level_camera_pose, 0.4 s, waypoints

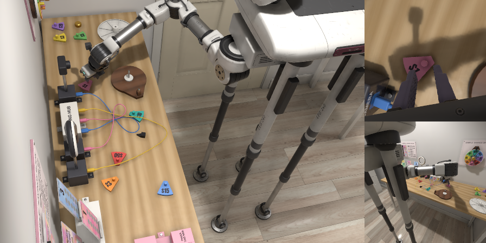R -245 1346 1223, -27 92 28, 71 -1 71, 28. Camera 1408, 9 79 60, 99 -11 0
R439837556473592528571499571028

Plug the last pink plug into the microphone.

R436845558
